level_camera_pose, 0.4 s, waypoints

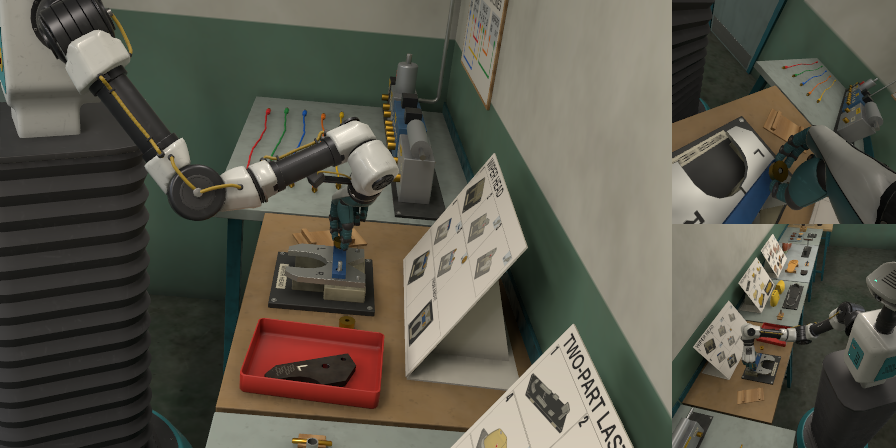R 71 682 1388, 1 100 0, -25 0 97, 24, tips 15 26 125, 24 65 126, 6 65 125, -10 40 66, -21 39 60. Base. Camera 764, 4 42 90, 100 -9 0
R518670597501600500475500597024t500500500i500500500m500500500r500500500l500500500 B500500500

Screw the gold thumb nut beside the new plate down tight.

R517671597500600500553500585007t501517495i499491497m500492497r500500497l501500497
